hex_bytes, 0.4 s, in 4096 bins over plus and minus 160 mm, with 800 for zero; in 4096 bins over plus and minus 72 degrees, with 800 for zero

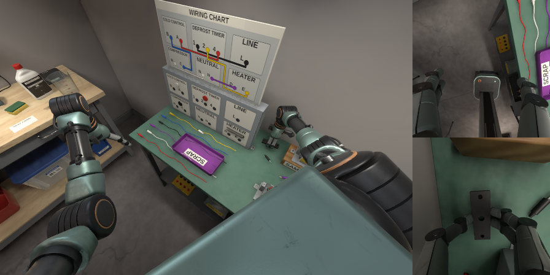R 378 753 550, 1 100 0, -49 0 -87, 28, tips 0 -22 145, 12 22 146, -12 22 146. L -389 543 350, 0 100 0, 86 0 51, 126, tips 0 75 145, 12 -74 147, -12 -74 147. Base. Camera 1621, 0 79 61, 100 0 0

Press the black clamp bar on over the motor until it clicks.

7EE80A65D800800800EAA8008F7758800729790800729791800800800800800800000800800800800800800800800800800800800
